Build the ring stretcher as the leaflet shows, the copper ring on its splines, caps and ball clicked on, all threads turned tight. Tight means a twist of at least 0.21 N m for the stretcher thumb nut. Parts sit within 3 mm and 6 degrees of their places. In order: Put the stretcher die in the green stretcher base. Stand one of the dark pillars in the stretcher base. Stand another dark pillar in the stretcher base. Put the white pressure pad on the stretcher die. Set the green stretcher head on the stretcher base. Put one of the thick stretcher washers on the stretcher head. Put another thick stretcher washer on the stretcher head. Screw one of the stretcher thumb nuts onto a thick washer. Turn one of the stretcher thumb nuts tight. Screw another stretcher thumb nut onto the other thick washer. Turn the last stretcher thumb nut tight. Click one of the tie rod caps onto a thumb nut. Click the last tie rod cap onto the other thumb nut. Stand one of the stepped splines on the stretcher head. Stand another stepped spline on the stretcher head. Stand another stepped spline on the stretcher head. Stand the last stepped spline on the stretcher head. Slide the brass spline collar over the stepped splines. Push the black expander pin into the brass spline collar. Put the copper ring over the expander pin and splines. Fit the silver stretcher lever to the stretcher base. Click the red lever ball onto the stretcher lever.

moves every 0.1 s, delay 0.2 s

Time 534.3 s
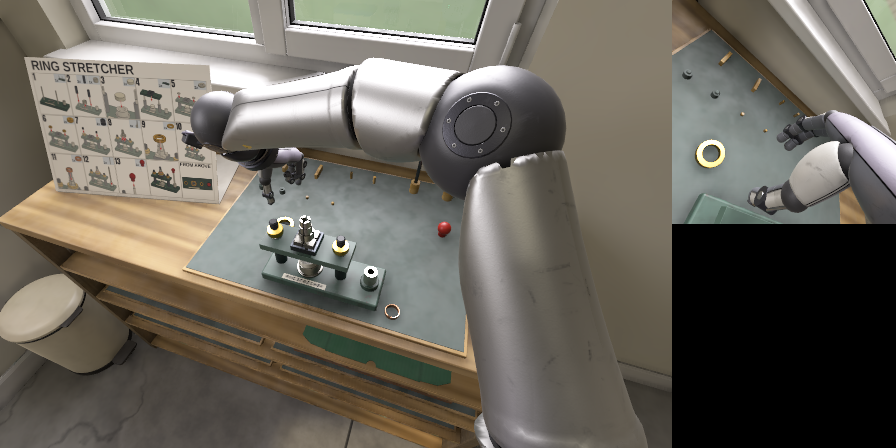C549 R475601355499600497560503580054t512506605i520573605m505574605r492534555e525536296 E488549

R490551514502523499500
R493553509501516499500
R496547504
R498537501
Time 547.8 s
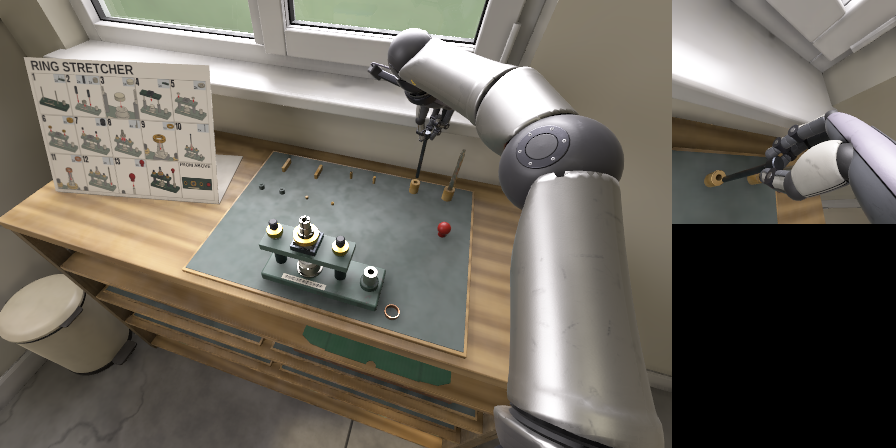C549 R546595390500600500585500553008t513527604i521547605m505547605r492534549e548549304 E488549

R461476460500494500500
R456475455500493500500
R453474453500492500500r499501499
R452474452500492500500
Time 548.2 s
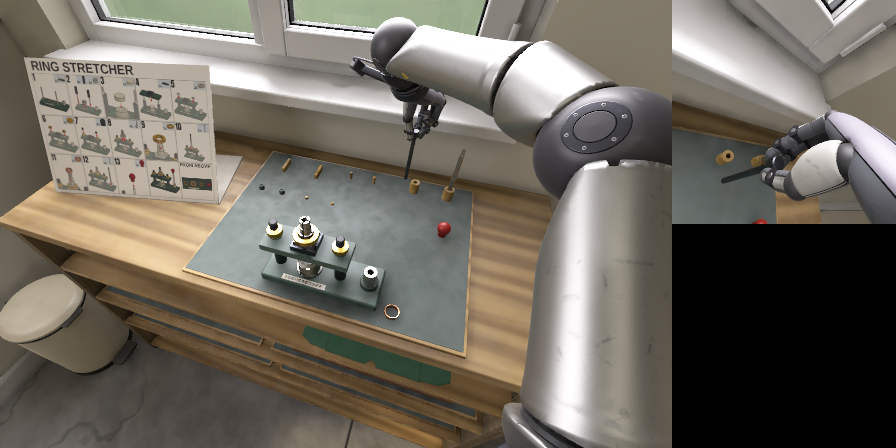C549 R537589381500600500581500558008t513527604i520547606m505547605r492535548e550541299 E488549

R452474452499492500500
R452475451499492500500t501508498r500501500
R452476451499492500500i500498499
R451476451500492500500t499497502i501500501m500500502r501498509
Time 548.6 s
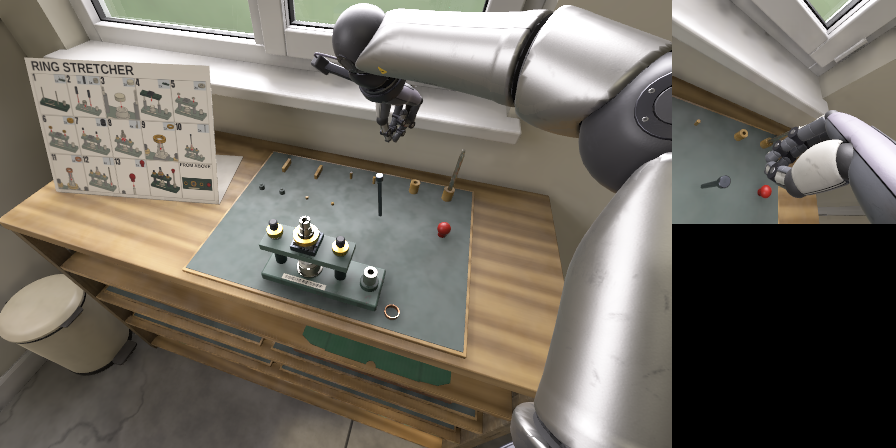C549 R522581366500600501576500565000t513534602i519542604m505543603r491536547e551532291 E488549

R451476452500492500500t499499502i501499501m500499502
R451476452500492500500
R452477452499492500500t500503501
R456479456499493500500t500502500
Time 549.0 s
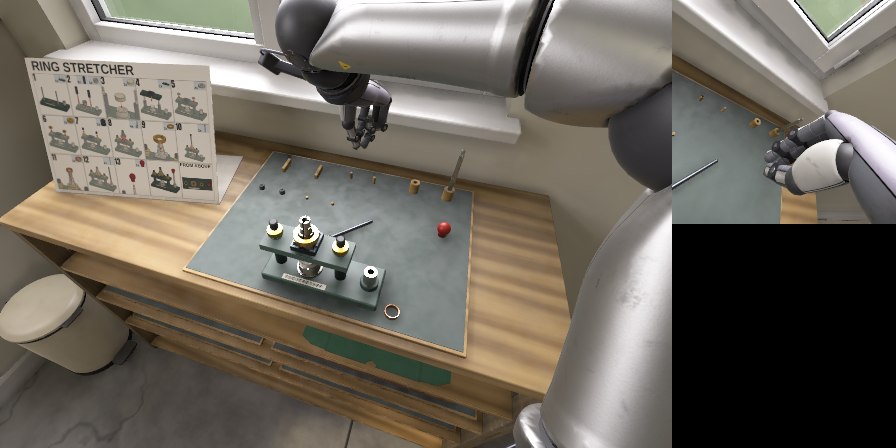C549 R506573352500600501570500571000t512533604i520543605m505543605r492534554e548525285 E488549

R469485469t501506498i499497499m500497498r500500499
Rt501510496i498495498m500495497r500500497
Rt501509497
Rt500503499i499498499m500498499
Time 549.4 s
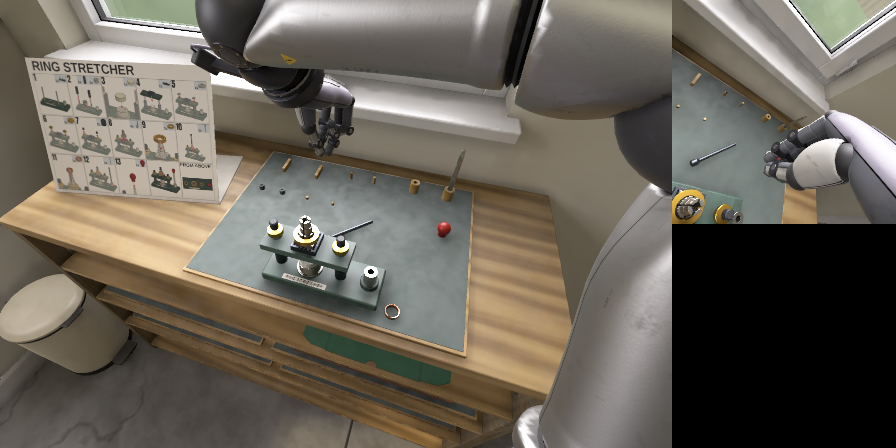C549 R494567339500600500565500576000t513535604i520541605m505541605r492534554e543521280 E488549

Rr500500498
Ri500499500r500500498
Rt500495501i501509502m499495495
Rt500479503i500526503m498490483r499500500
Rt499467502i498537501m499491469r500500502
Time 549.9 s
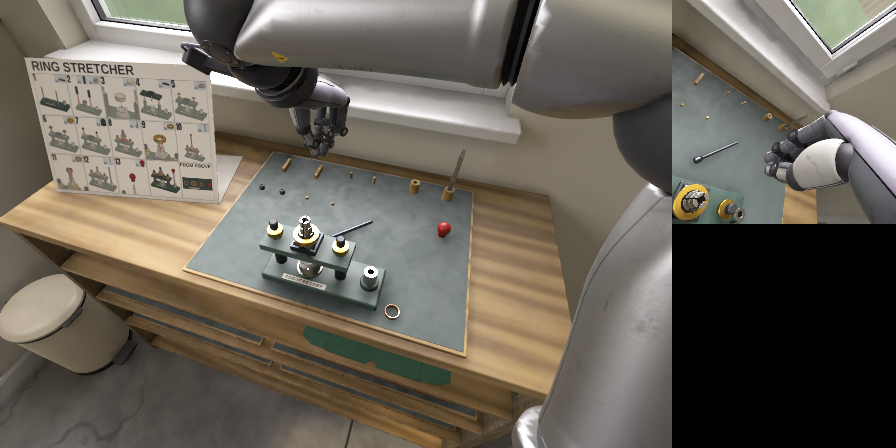C549 R493567338500600500565500576000t512535604i520542605m505541605r492534552e542520280 E488549

Rt500465499i494535498m500499465r500500504
Rt501472496i494526496r500500504
Ri495515496m501504491
Rt500492498m501502497
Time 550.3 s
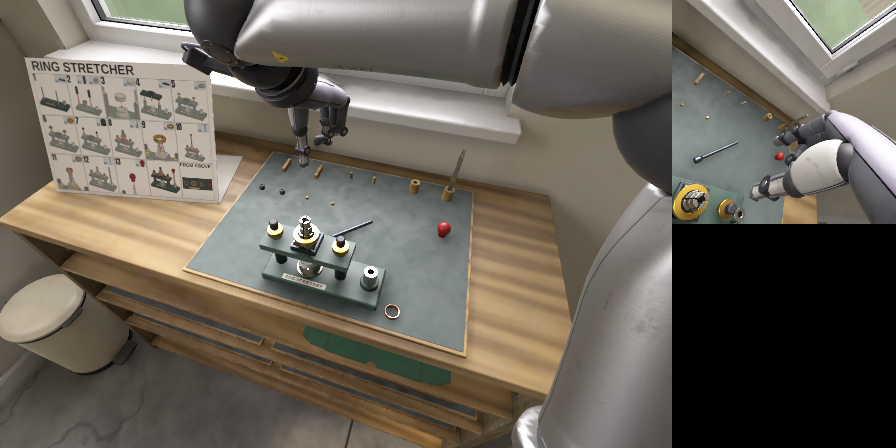C549 R493567338500600500565500576034t512506607i518574608m504531574r492534553e542520280 E488549

Rm501501498
hold
R500502500501498500500t500510501i499493501
R502507503502494502500t500511501i500488501
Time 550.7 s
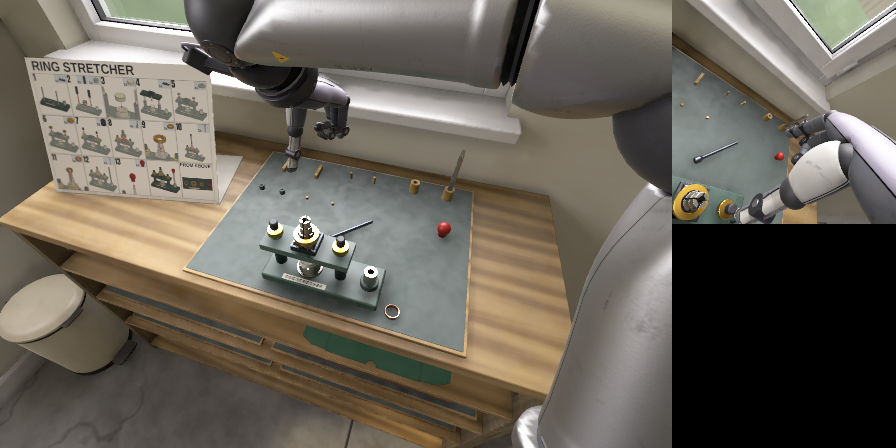C549 R493567338500600500565500576060t513490603i513589604m505536563r491534556e542520280 E488549

R504514506503488504500t500513501i500489501
R507524510504481506500t500511500i500488500
R509533513504475508500t500511500i500488500
R511540515505472510500t500512500i500488500
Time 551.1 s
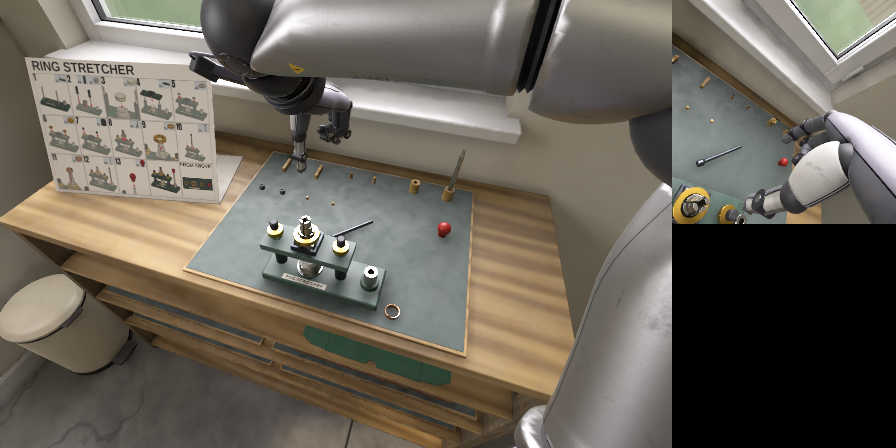C549 R494570340497600502559500581042t513502605i513577605m505536563r491534556e545521280 E488549

R511543516504470511500t500511500i500488500
R511546516504469511500t500509500i500489500
R511547516503469512500t500508500i500495500
R511548516502469512500t500503500i500496500
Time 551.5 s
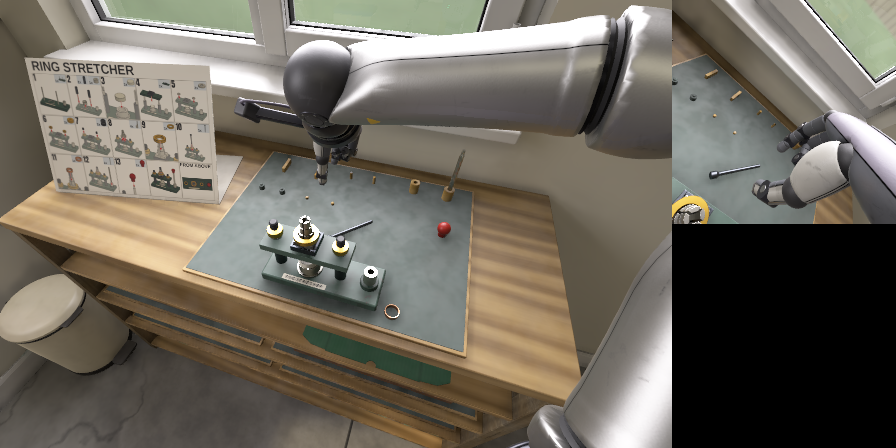C549 R497584346485599504528500596019t513517605i513560605m506536563r491534556e563529283 E488549

R511549516501470512500t500504500
R510550517500470512500t500503499i500495499m500500499
R510551517499471511500t500502500i500499500
R510552517498472511500t500501500
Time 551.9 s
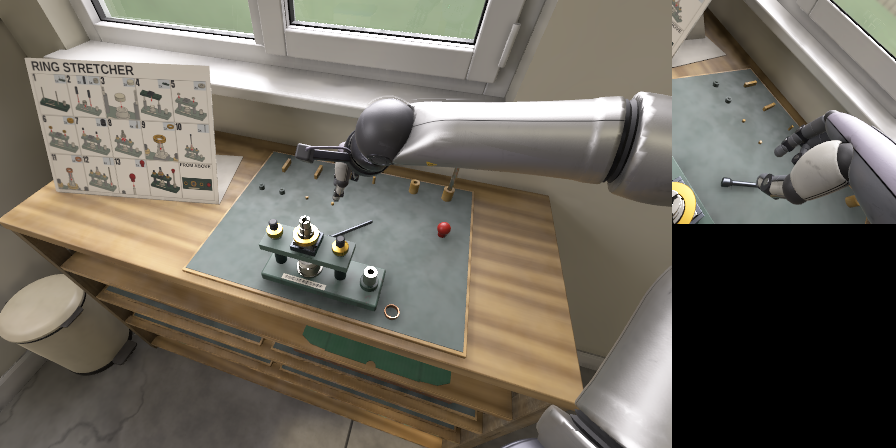C549 R500597350473596499499501600013t513521605i513557606m506536563r491534556e573539286 E488549

R510552517498474510500
R509551515499476510500m500500501
R508548513499480508500
R506541509499486506500
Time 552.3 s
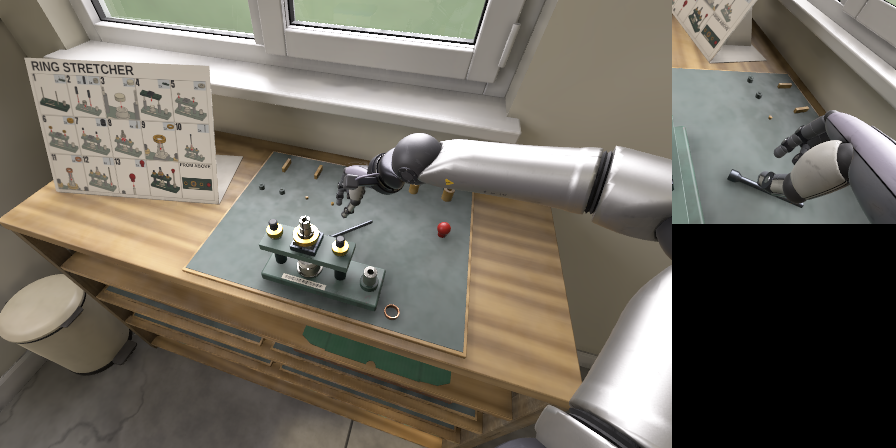C549 R503614355464592487469502595011t513523605i513556605m506536562r491534556e581554290 E488549

R503531505500491503500
R501518502
hold
hold
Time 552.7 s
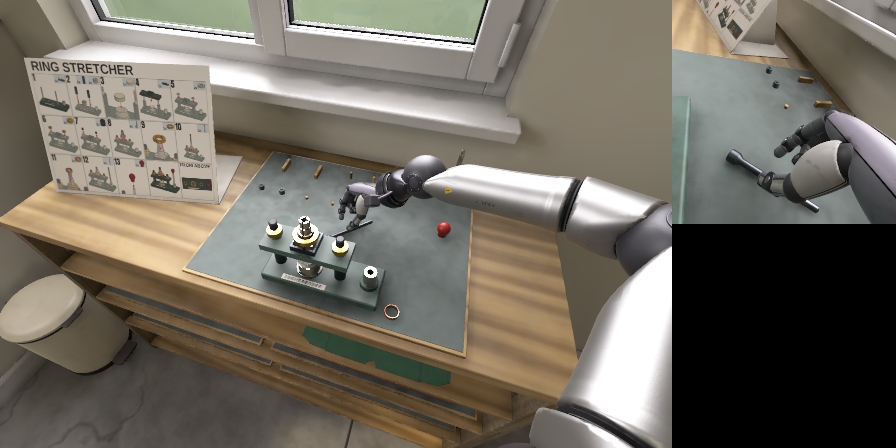C549 R505626358461590480454500589011t513523605i513556606m506536563r491534556e582566293 E488549

hold
hold
R499506499
R499512500
R499517500
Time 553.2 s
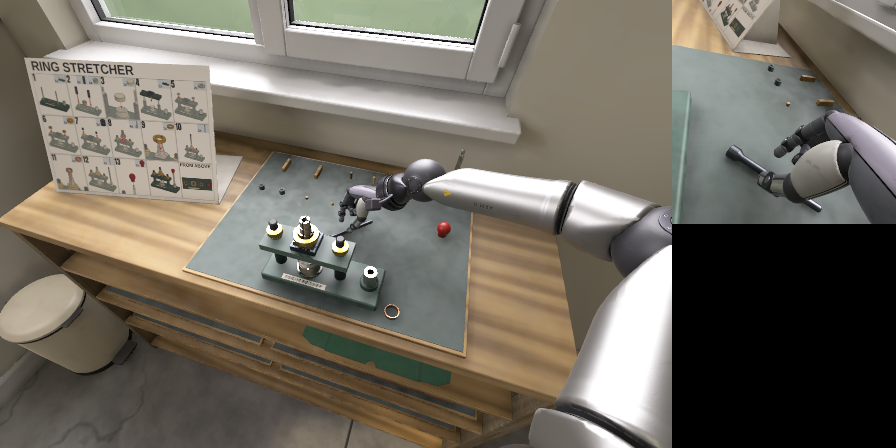C549 R505628358461590480453500588011t513523605i513556606m506536563r491534556e582567294 E488549

R499517500
R499512499
hold
R499502499
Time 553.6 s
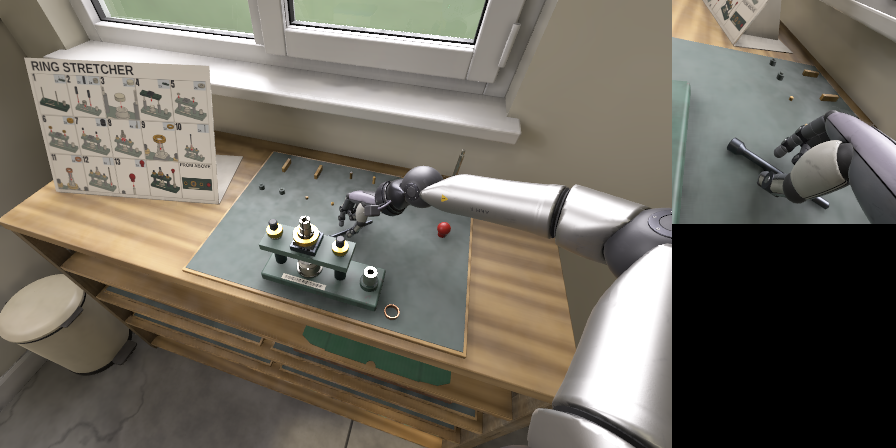C549 R505632358461590480453500588011t513523605i513556606m506536563r491534556e581569295 E488549

hold
hold
Rt499506500i500495500
hold
Ri500494500
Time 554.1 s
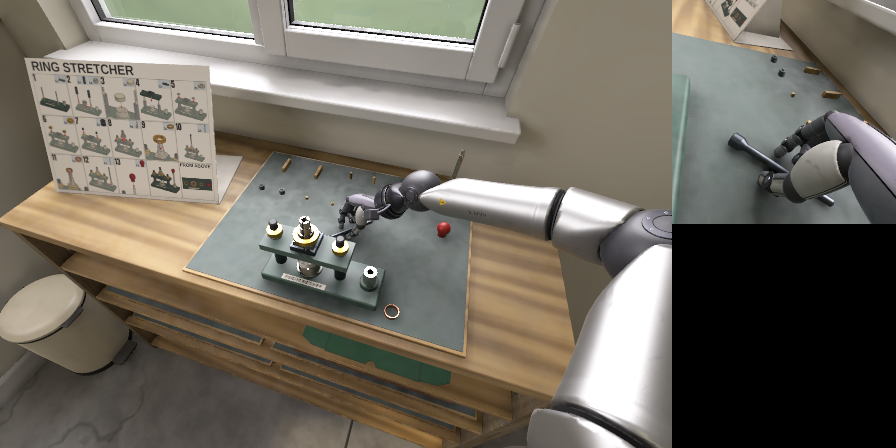C549 R505633358461590480453500588011t513523605i513556606m506536563r491534556e581570295 E488549

Rt500508499i501494500
Rt500508499i501494500
Rt500508499i501494500
Rt499507499i500494499
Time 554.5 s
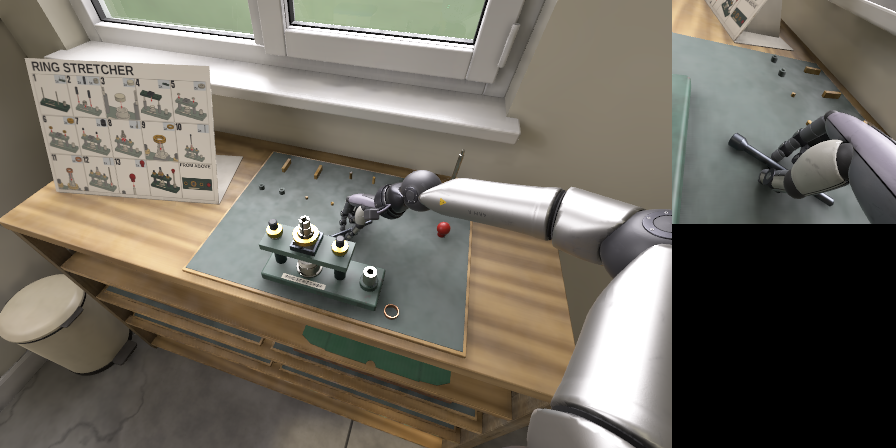C549 R505633358461590480453500588003t513527605i513549606m506536563r491534556e581570295 E488549

Rt499505499i500497499
Rt500507498i501493498m500500499r500500499
Rt500508497i501493497m500500497r500500497
Rt500509497i502492497
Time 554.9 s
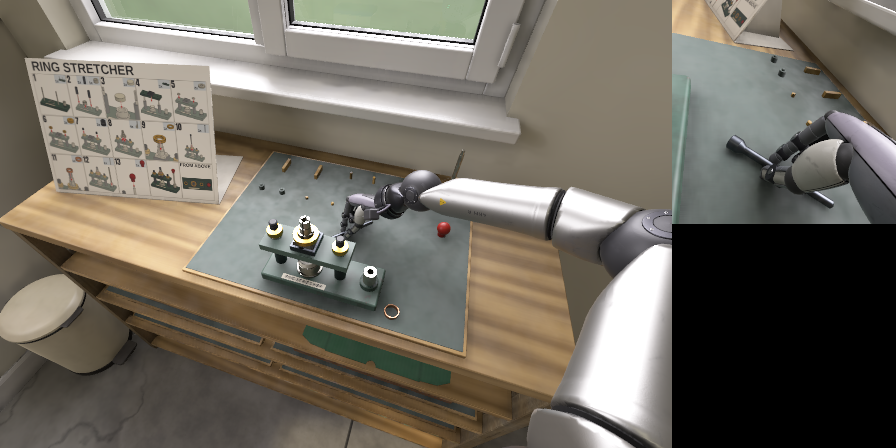C549 R505633358461590480453500588000t513529605i514546606m506536563r491534556e581570295 E488549

Rm500500497
Ri501493498m500500497r500500498
hold
hold
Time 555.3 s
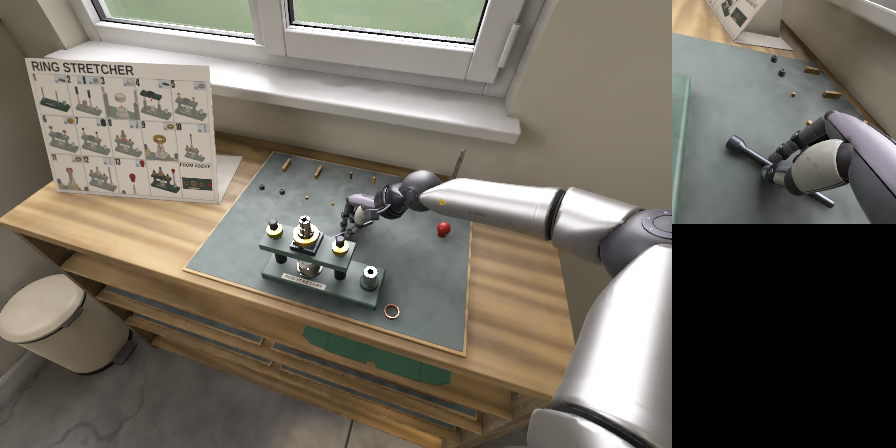C549 R505633358461590480453500588000t514529605i515545606m506536559r492534553e581570295 E488549

Rm500501498r500501498
hold
hold
R501500500500501500500
R505499501500502500500
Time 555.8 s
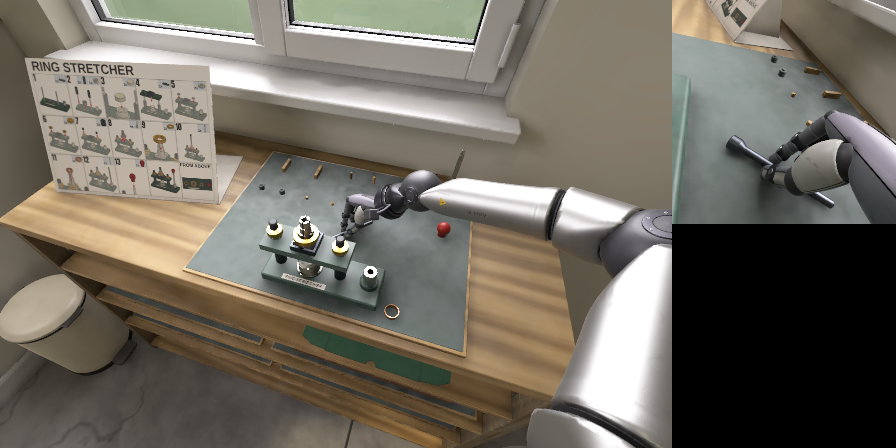C549 R505633358461590480453500588000t514529605i514545606m506537556r491535550e581570295 E488549

R511497503500504500500
R517497505500505500500
R522497506500506500500t500507498i501494498
R524497507500507500500
R525497507500508500500m500500501r500500501
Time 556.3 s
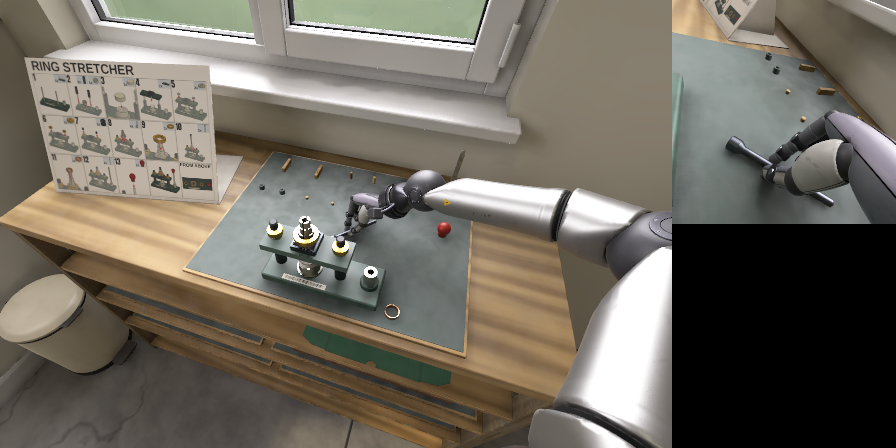C549 R508633359461590481456500590000t513530605i514545606m506537556r491535550e582570294 E488549

R526498507500508500500
R526499506500508500500
R526499506500508500500
R525500506500508500500
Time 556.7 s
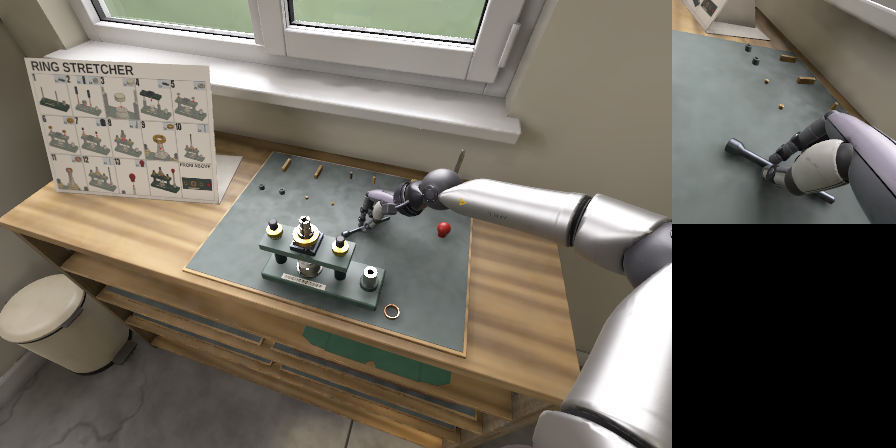C549 R515633361459590484463500593000t513530605i514545606m506537557r491535550e585570291 E488549

R524500506500507500500
R522501506500506499500t501508498i501493498
R518502505500505499500r500500499
R512502503i501492497m500500499
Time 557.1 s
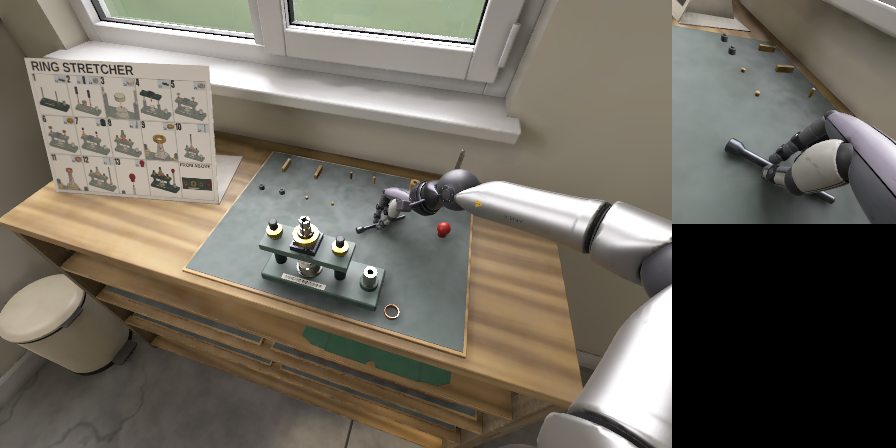C549 R523633364458590487472500596000t513530605i514545606m506537557r491535551e588571288 E488549

R506502501500502500500
hold
R501501500500501500500
hold
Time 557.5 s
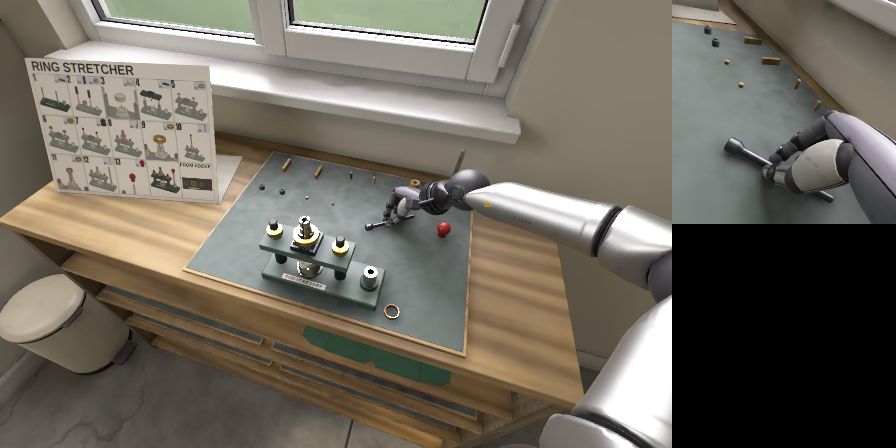C549 R528633365458590489476500597000t513530605i514545606m506537556r491535550e590571287 E488549

hold
hold
Rt500504499i501496499
Rt499500500i500501500
Rt500498500i500501500
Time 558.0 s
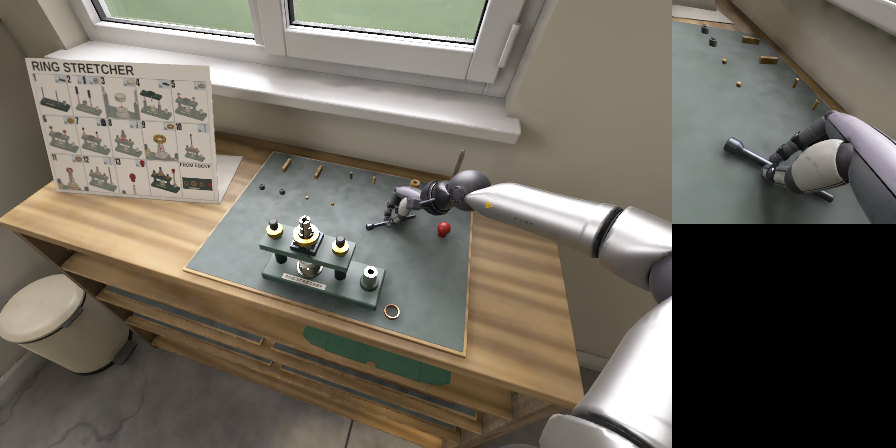C549 R529633365457590490477500597000t514530605i514545606m506537556r491535550e590571287 E488549

Rt500497500i500502500
Rt500496500i499503500
Rt500492499i499509499m500500502r500500501
Rt499491500i499511499r500499503
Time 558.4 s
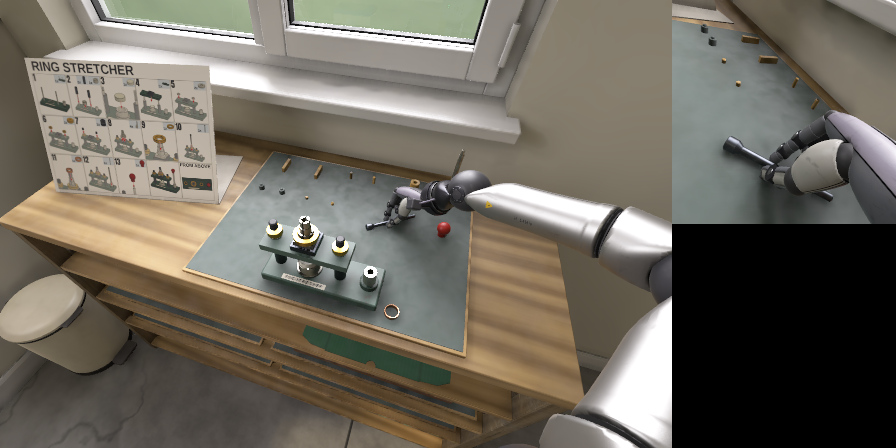C549 R529633365457590490477500597001t514529605i514547606m506537556r491535550e590571286 E488549

Rt499492500i499511499m500501503r500499504
Rt498494499i499508499m500500502r500499504
R499500499i500501500
Rt498497500i500497501m500500502r500500502
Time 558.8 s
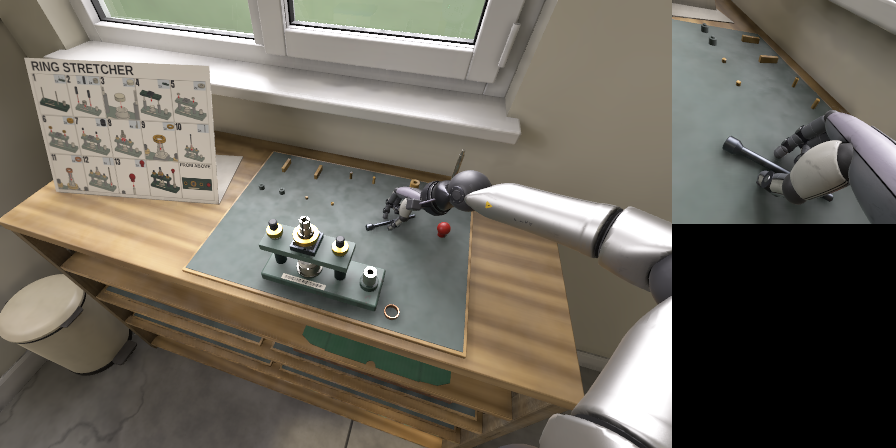C549 R529634365457590490477500597013t514522604i513557605m506537558r492534552e590571286 E488549

hold
R499496499500500498500t500503501m500499503
R499491499501500495500t500505501
R498486498502500491500t501502500i501496499e497484500
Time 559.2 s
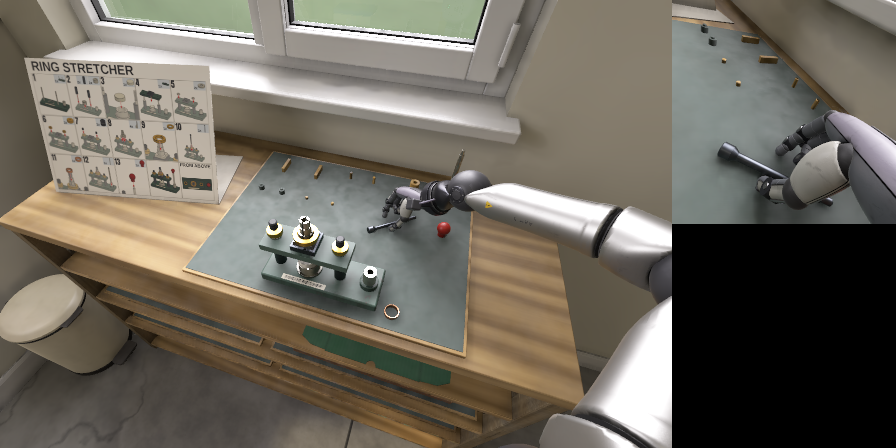C549 R529633365457590490477500597018t512518604i512559606m506537560r492534555e590571286 E488549

R497483498504500487500t501506499i501493498m500500499r500500499
R497485497504500484500t500502500i500499500m499500500r501500500
R497489497505500482500t500501500i499502500r500500501
R497492498505500481500r500500501
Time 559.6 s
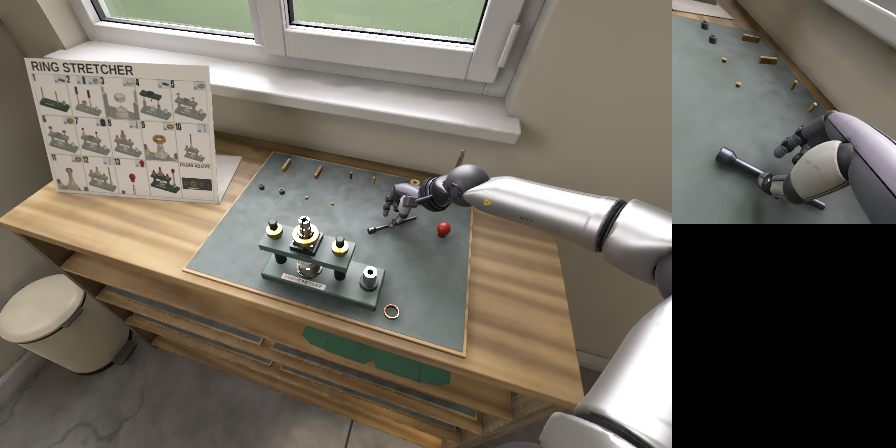C549 R528631365464593491476500597011t513522604i513554605m506536562r492534555e589568286 E488549

R497494498505500480500
R497495498505500481500
R497497498504500483500
R498499498503500487500
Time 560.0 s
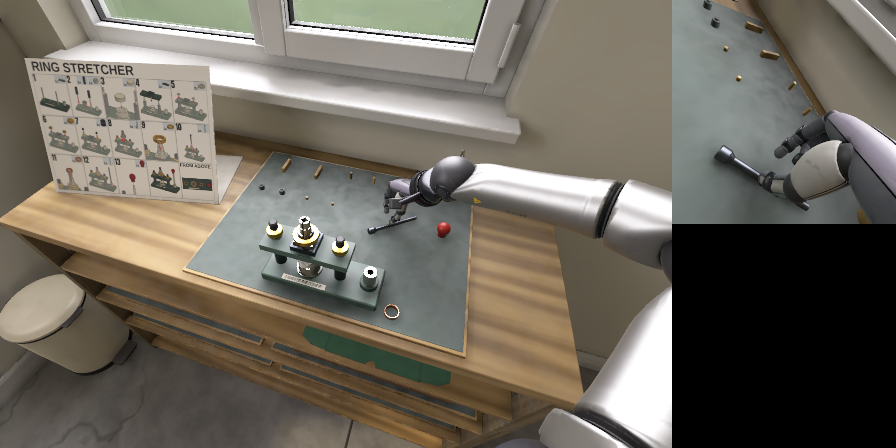C549 R528628364483599496476500597010t513523604i513555605m505536562r492534556e586561288 E488549

hold
hold
hold
hold
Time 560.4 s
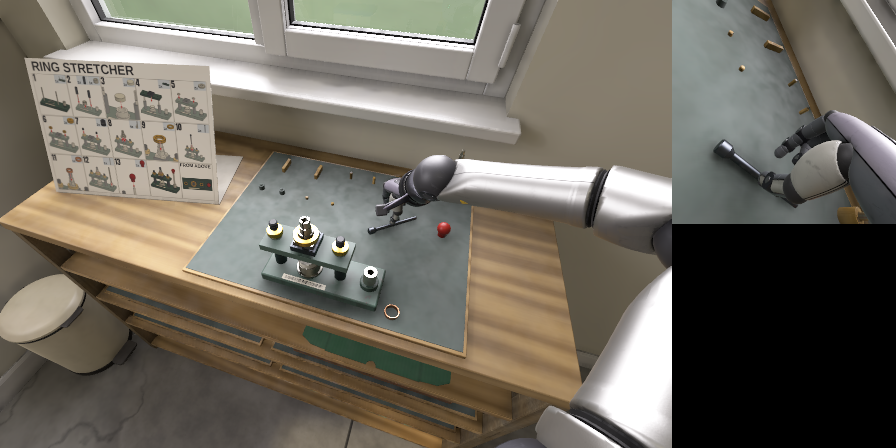C549 R528628364499600499476500597010t513523604i513556605m505536562r492534556e583558290 E488549

hold
Rt500499500i500502501
Rt500492501i500510502
Rt500483502i499517502
Rt500472500i499526500
Rt500477498i500523497
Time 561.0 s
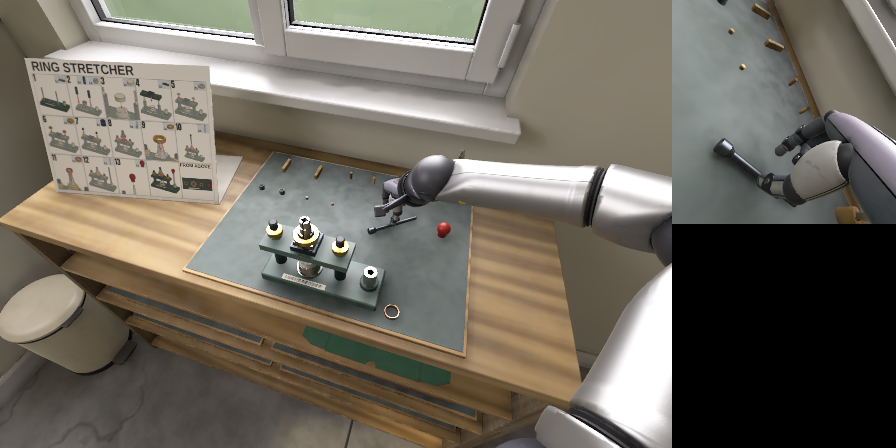C549 R528628364500600500476500597017t513519605i513561606m505536562r492534556e582557290 E488549

Rt500485497i501515497
Rt500491498i501508498
hold
hold
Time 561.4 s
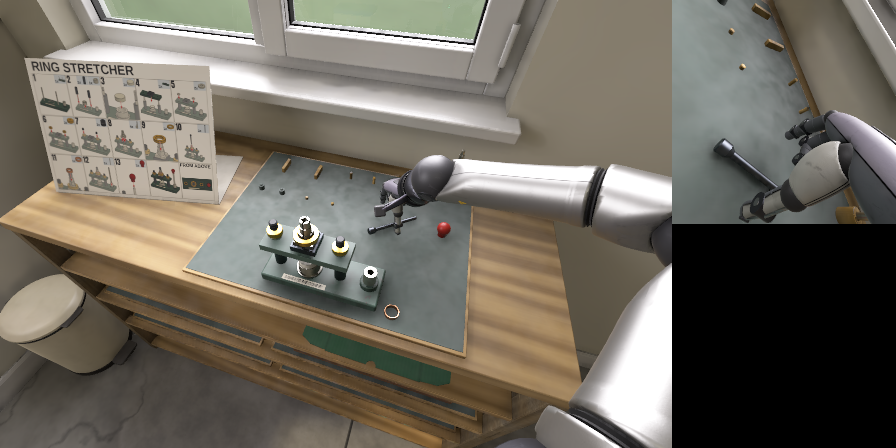C549 R528628364500600500476500597055t513494604i512587604m505536562r492534556e582557290 E488549

Rt500501501i500498501
R500501499501498500500t500509499i500489498
R500503498501496500500t500512496i500484491
R500506497500495500500t500512494
R500506497500494500500i501490489
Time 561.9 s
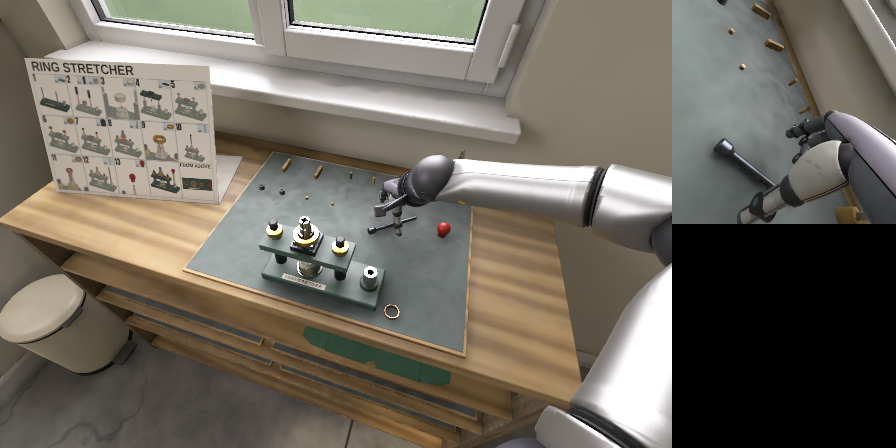C549 R528628364500600500476500597057t512491604i513585605m505536562r492534556e582557290 E488549

R500506497500494500500i501490494
R501506497500494500500i501489497
R501506497500494500500t499495490i501490499
R501506498500494500500t499499488i500495500
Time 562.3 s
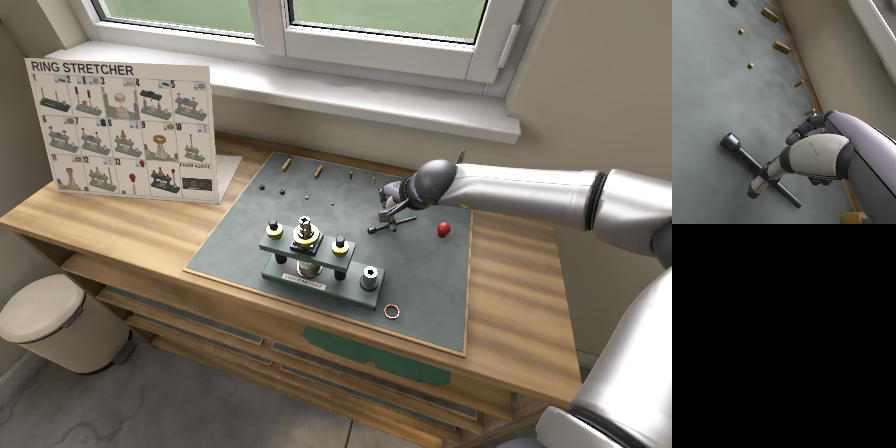C549 R529630363500600500470500595029t514510605i513567592m505536562r492534556e583558290 E488549

R500504498500495500500t500508491i500495500
Rt501511494i500497500
Rt501510497
Rt501510499
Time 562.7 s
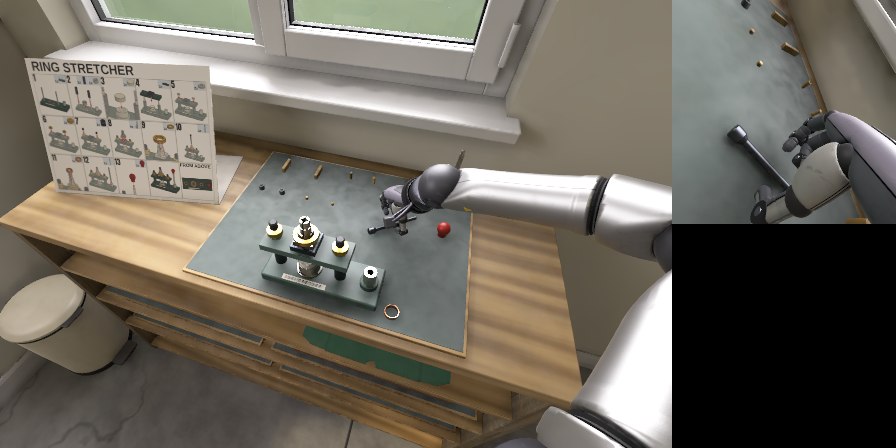C549 R529632363500600500464500593026t513508594i514558592m505536562r492534556e584560289 E488549

Rt499500499i500498499r500500499
Rt500499500i501496499m501500498r500500497
Rt500502500i500499500m501500500r500500499
Rt501503500r500500501
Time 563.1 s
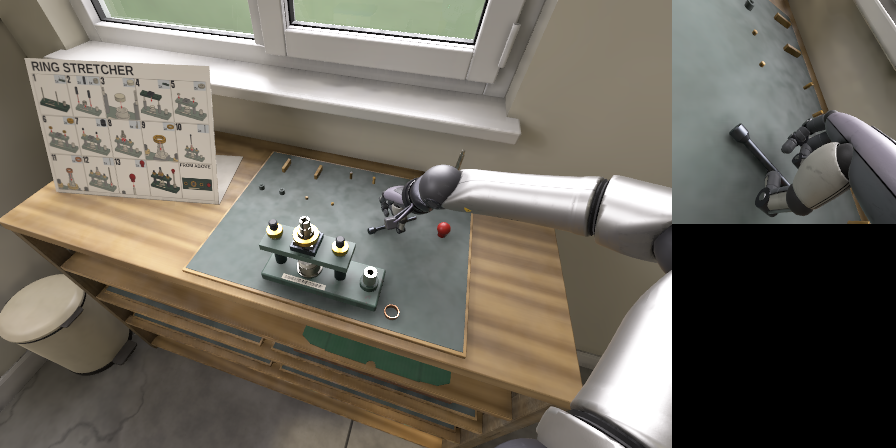C549 R529632363500600500463500593014t514520591i514556591m505536562r492534556e584560289 E488549

Rt501504500i500502501
Rt500501499i500499499r500500501
Rt500499500i500501500
Rt500501500
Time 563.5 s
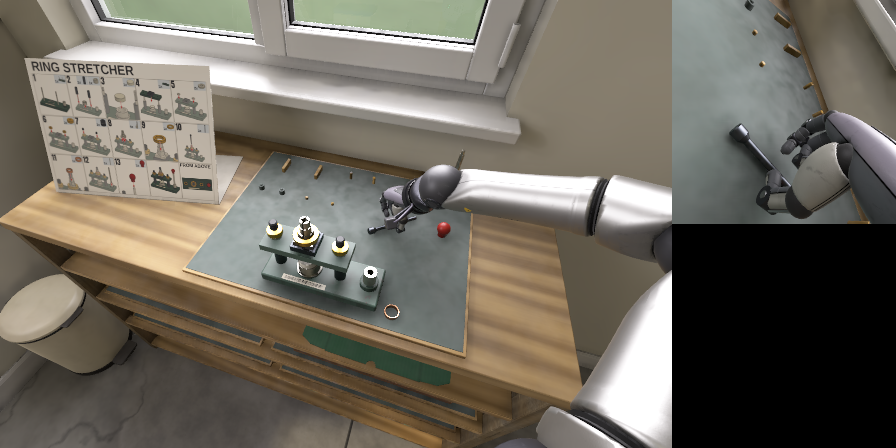C549 R529632363500600500463500593012t514521591i515555592m506536562r492534556e584560289 E488549

hold
Rt500502500
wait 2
R500503500
R500507500
R500510500
R500511500
R500511500
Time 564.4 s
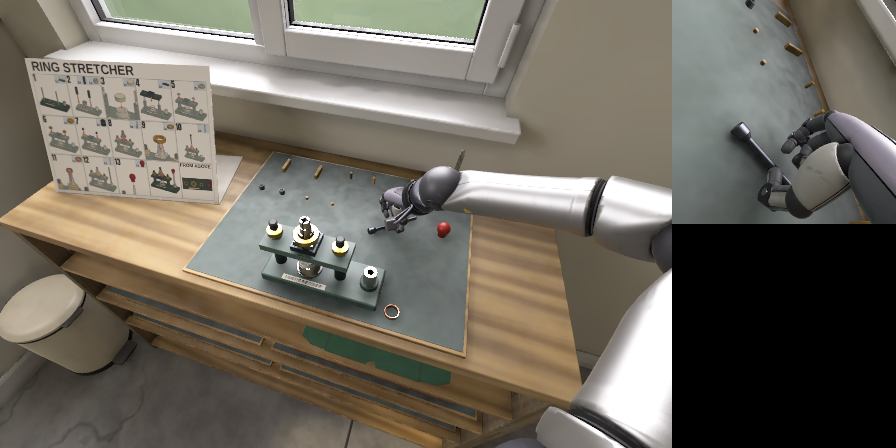C549 R529633363500600500463500593011t514523590i515556591m506536562r492534556e584560289 E488549

R500510499
R500508499
hold
hold
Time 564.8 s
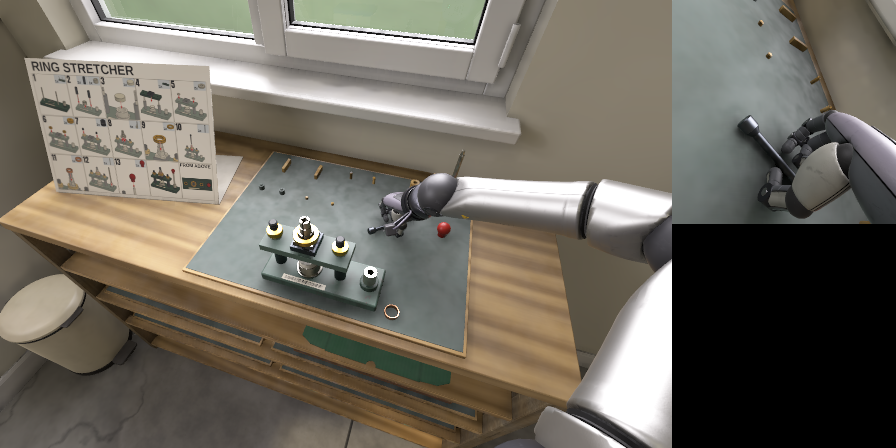C549 R530637363500600500463500593011t514523590i515556591m506536562r492534556e583561290 E488549

hold
Rt500503500i500497501
Rt500504500i500496501
hold
Rt500503500i500495500
hold
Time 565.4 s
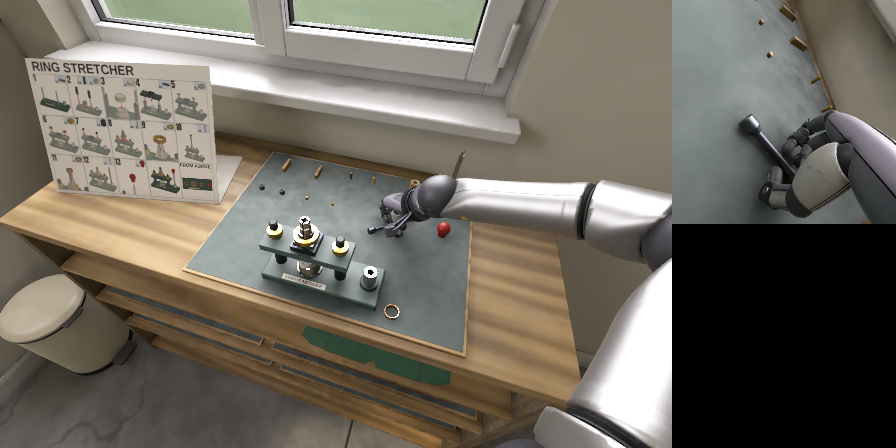C549 R529637363500600500463500593008t514525590i515555591m506536562r492534556e583561291 E488549

Rt500502500i500495500
Rt500497500i500495500
hold
Ri500496500
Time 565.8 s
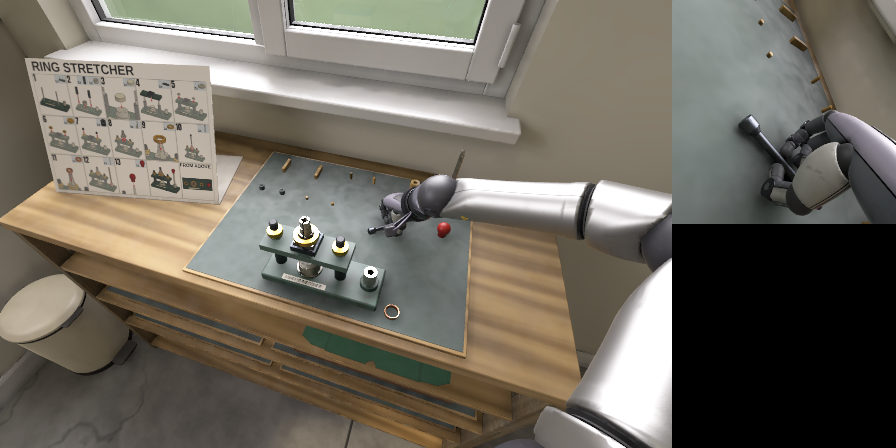C549 R529637363500600500463500593003t514528590i515550591m506536562r492534556e583561291 E488549

Ri500496500
Ri500496500
Ri500496500
Ri500498500
